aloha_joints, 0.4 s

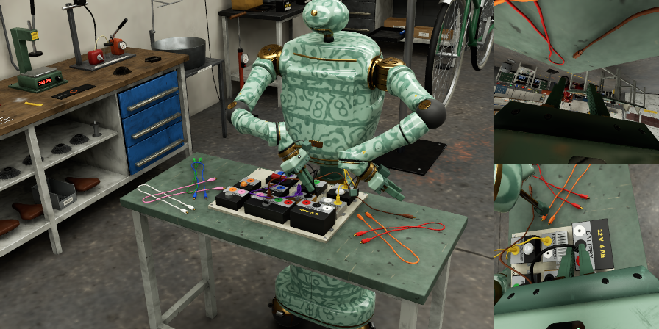R joints 69 2 -72 73 -123 80 123, 467 143 998, -7 57 -82, 99 10 -1, 10. L joints 89 48 -123 112 134 -142 65, 297 383 951, -38 69 -61, -87 -49 0, 40. Torso joints 395. Base. Camera 1938 888 1877, -75 -51 -43, -54 84 -5
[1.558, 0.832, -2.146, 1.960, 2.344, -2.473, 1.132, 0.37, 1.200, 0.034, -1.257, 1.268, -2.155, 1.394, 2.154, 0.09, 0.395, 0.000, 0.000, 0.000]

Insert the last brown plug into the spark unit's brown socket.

[1.484, 0.810, -2.148, 1.896, 2.278, -2.454, 1.115, 0.37, 1.169, -0.015, -1.264, 1.181, -2.161, 1.341, 2.120, 0.00, 0.396, 0.000, 0.000, 0.000]
